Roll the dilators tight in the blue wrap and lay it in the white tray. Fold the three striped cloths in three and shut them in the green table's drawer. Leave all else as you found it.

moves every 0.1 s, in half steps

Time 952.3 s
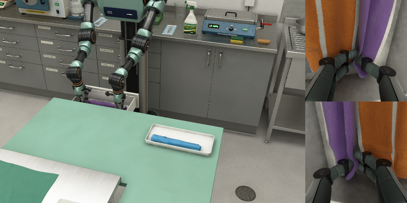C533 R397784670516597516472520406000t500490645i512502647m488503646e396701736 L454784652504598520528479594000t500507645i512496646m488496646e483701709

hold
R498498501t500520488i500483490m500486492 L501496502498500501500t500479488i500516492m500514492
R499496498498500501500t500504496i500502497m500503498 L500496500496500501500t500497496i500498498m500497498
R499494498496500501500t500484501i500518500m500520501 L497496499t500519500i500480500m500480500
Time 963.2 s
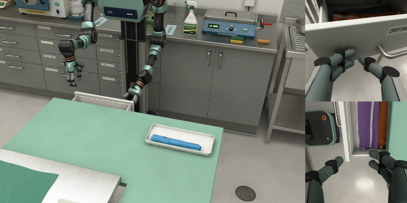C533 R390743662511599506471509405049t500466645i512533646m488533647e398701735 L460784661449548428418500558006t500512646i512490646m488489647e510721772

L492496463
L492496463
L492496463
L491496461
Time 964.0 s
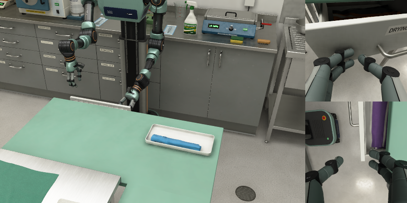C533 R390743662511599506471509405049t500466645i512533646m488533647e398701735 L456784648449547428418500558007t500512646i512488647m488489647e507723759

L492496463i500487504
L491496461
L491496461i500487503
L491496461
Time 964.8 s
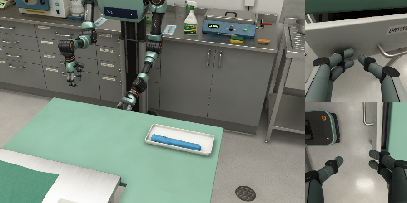C533 R390743662511599506471509405049t500466645i512533646m488533647e398701735 L453784635449548428418500558007t500512646i512488647m488489647e504722745

L494496470i500489504
L495496472
L496496476
L497496478
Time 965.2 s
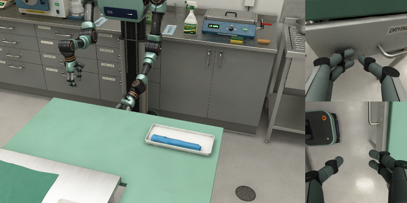C533 R390743662511599506471509405049t500466645i512533646m488533647e398701735 L451784631449547428418500558007t500512646i512488647m488489647e502721740

L497496480
L496496482
L497496484
hold
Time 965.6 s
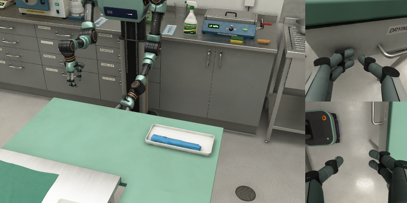C533 R390743662511599506471509405049t500466645i512533646m488533647e398701735 L451784628449547428418501558007t500512646i512489647m488489647e501720737

hold
hold
L500496494i500489504
L499496492
L498496488i500489503
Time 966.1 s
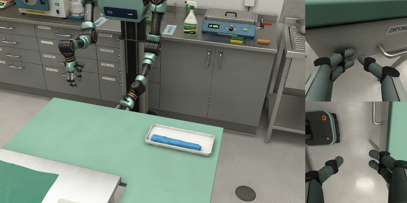C533 R390743662511599506471509405049t500466645i512533646m488533647e398701735 L450784627450547428418501558007t500512646i512489647m488489647e501720737

L498496488
L498496488i500490503
L498496488
L498496488
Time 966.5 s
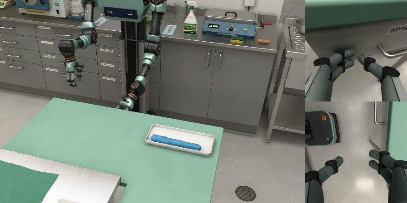C533 R390743662511599506471509405049t500466645i512533646m488533647e398701735 L450784625450547428418500558007t500512646i512489647m488489647e501719735

L498496488
L498496488
L498496488
L498496488
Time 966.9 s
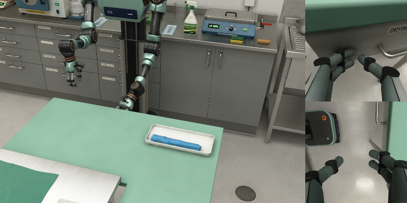C533 R390743662511599506471509405049t500466645i512533646m488533647e398701735 L450784624449547428418501558007t500512646i512489647m488489647e500719733

L498496488
L498496488
L498496488
L499496490
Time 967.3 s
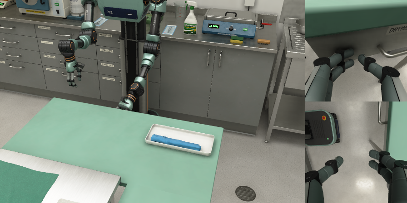C533 R390743662511599506471509405049t500466645i512533646m488533647e398701735 L449784622449547428418501558007t500512646i512487647m488489647e500718731

L499496490
L499496492i500493502
L499496492i500496501
L500496494i500497501
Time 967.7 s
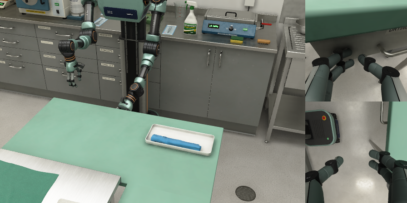C533 R390743662511599506471509405049t500466645i512533646m488533647e398701735 L449784620450547428418501557009t500512646i512485648m488489647e499717729

L497496492i500498501
L497494491i500498501
L497494491i500499501
L494494489
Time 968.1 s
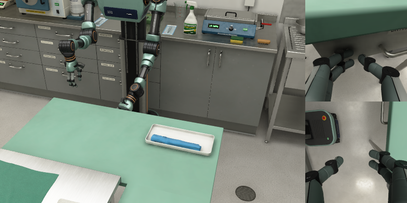C533 R390743662511599506471509405049t500466645i512533646m488533647e398701735 L449784619450548428418501557007t500512646i512488647m488489647e499717728

L492494488i500498501
L491494486
L499498503500500500500
hold
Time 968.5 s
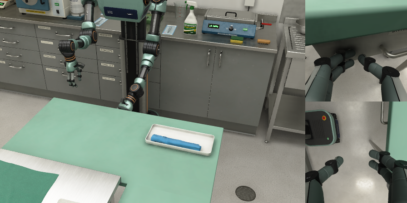C533 R390743662511599506471509405049t500466645i512533646m488533647e398701735 L449785619450548428418501557006t500512646i512489646m488489647e499716727

Li500494503
hold
hold
hold
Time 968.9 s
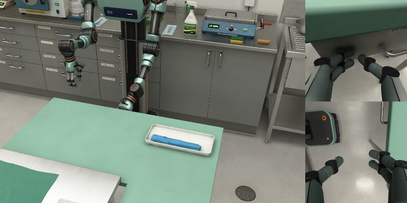C533 R390743662511599506471509405049t500466645i512533646m488533647e398701735 L449785619450548428418501557007t500512646i512489647m488489647e499716727

L501494504t500504500i500491502m500495500
L501494510t500513500i500480501m500487500
L505496522t500520500i500471499m500479500
L509496533t500518500i500471498m500482500
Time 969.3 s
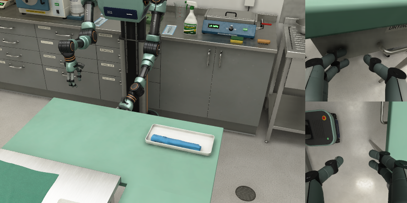C533 R390743662511599506471509405049t500466645i512533646m488533647e398701735 L450784622450548428418501557038t500527646i512469648m488475647e500718730

L513494546i500486498
L514492556i500501499
L518490559499500503500i500507500
L520488559i500507501
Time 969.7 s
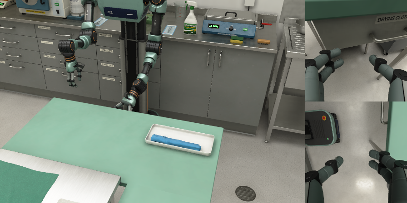C533 R390743662511599506471509405049t500466645i512533646m488533647e398701735 L453783633450547428418500557052t500534646i512464646m488468647e503721743

L521488558
L523484558i500502500
L523480556
L525478555
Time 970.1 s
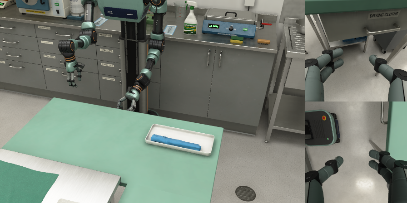C533 R390743662511599506471509405049t500466645i512533646m488533647e398701735 L458780645450547428418500557050t500534646i512467647m488467647e508723757

L523476551
L522476547
L520478540
L515480533
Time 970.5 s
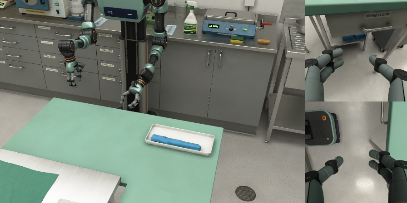C533 R390743662511599506471509405049t500466645i512533646m488533647e398701735 L463775654450547428418500557050t500534646i512467646m488467647e513722768

L509484522
L507490515
hold
hold
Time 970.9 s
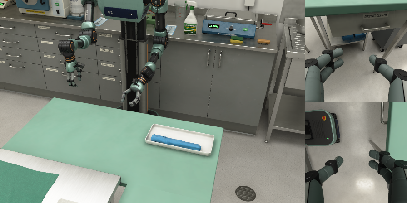C533 R390743662511599506471509405049t500466645i512533646m488533647e398701735 L464774657450547428418500557050t500534646i512467646m488467647e515721772

hold
hold
hold
hold
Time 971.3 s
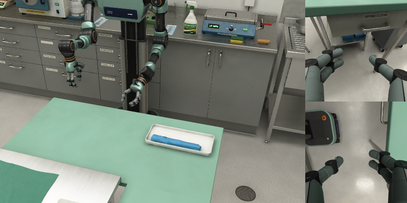C533 R390743662511599506471509405049t500466645i512533646m488533647e398701735 L464774657450547428418500557050t500534646i512467646m488467647e515721772

hold
hold
hold
hold
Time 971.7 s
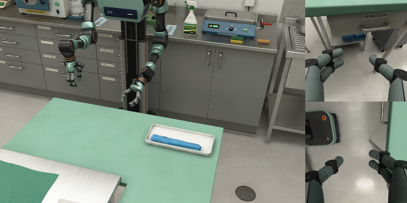C533 R390743662511599506471509405049t500466645i512533646m488533647e398701735 L464774657450547428418500557050t500534646i512467646m488467647e515721772

done
